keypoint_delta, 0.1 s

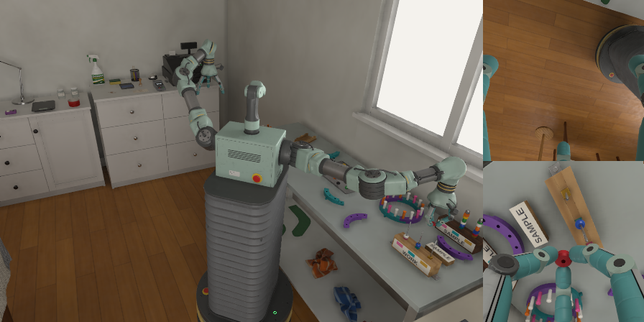R 753 853 1073, 0 100 0, -85 0 53, 16, tips 0 -16 147, 14 8 146, -14 8 147. L -174 646 1998, 0 100 0, 94 0 -34, 142, tips 0 82 147, 71 -41 147, -71 -41 147. Base. Camera 1044, 1 49 87, 100 -2 0

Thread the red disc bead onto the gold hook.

R494503451485499504512499490t500503499i498498499m504498498 L501499500 B500500500
